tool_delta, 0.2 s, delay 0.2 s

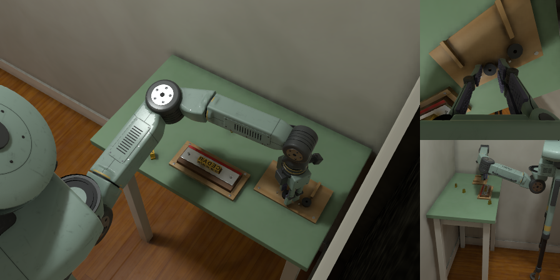R 203 1161 613, 0 100 0, 45 0 -90, 32. Base. Camera 1195, -1 83 56, 100 2 0

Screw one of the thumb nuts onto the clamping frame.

R500500504500500500490 B500500500
